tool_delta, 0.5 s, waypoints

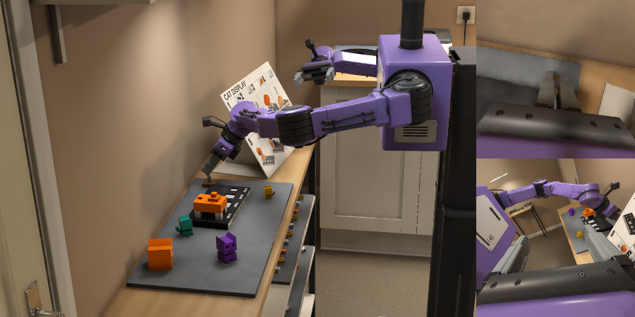R 211 619 2127, -28 7 -96, -94 19 29, 94. L -124 820 1919, -58 81 13, 22 0 98, 11. Base. Camera 893, -2 38 92, 100 4 0

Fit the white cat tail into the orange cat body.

R500500500 L510499486500500500489 B500500500
